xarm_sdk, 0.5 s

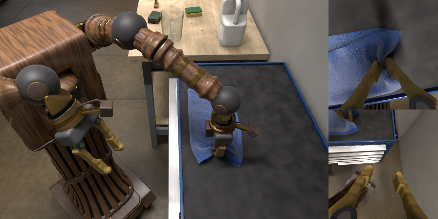R 501 -37 1147, 44 22 -87, 45 -89 1, 45. L 609 250 980, 4 3 -100, 70 -72 0, 7. Camera 804 -142 1613, -50 45 -74, 70 72 -3
right.set_servo_cartesian([500.9, -37.0, 1147.2, 179.5, -29.6, 26.8])
right.set_gripper_position(384)
left.set_servo_cartesian([609.3, 249.7, 979.7, 179.7, -2.9, 44.1])
left.set_gripper_position(62)

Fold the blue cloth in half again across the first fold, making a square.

right.set_servo_cartesian([501.3, -36.7, 1147.1, 179.5, -29.7, 26.9])
left.set_servo_cartesian([601.3, 258.0, 1004.8, 179.8, -2.6, 44.1])
left.set_gripper_position(39)
